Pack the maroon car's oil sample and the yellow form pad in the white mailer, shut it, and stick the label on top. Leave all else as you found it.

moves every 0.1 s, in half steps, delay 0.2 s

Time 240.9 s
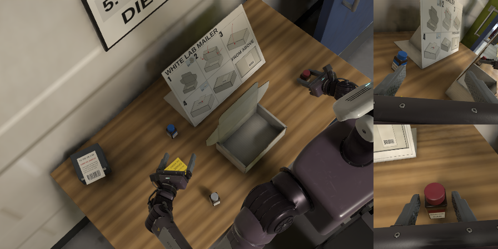C566 R587909485446555564576500565046e670816415 L465879393527524593592464483100e488815279

hold
R502492498 L500502498500504504500
R502456500 L490522490494522518500
R500420500 L476542480487542532500
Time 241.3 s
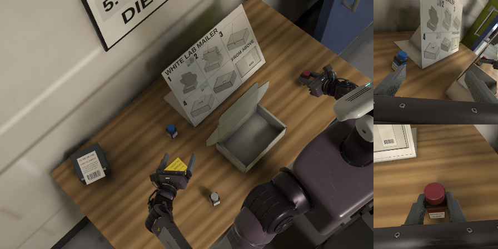C566 R587909485446555564576500565032e670816415 L465879393527524593592464483100e488815279

R494412494496504502500 L468546477485548536500
R490420486492506502500 L467544475485544534500
R484434476486510502500 L471540475487540532500
R473458467480516502500 L478534478489536528500
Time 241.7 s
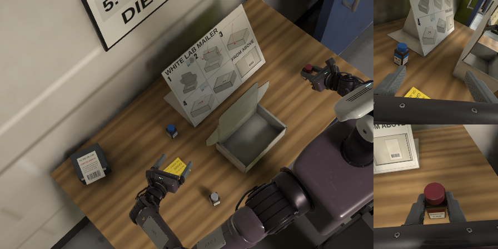C566 R587895484447556564577501563032e677806418 L461887390544538582590480461100e475809291

R467476459474518503500 L484530484490532524500
R463482455470520503500 L486532486490528522500
R453490441462528503500 L492552492490526520500
R436496425452536505500 L496570498490522518500
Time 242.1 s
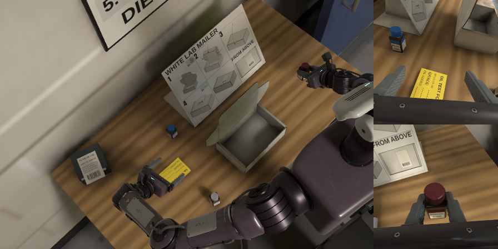C566 R581885478453564560583511554032e679801420 L455895385554554564579494439100e467804307

R430498415448538505500 L500550502494514512500
R430498413446538505500
R430500411446538505500e395614450 L504502494
R430504411446540503500e367618431 L506500494500500500500
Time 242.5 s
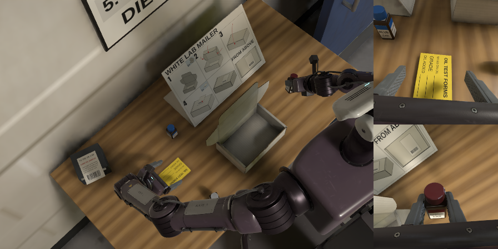C566 R568884463464581546593528525032e672812419 L453907385556564552568500427100e466804322

R428512409446540503500e348602425 L504498498
R426516409446538505500
R424522410444538505500
R424524410444540505500
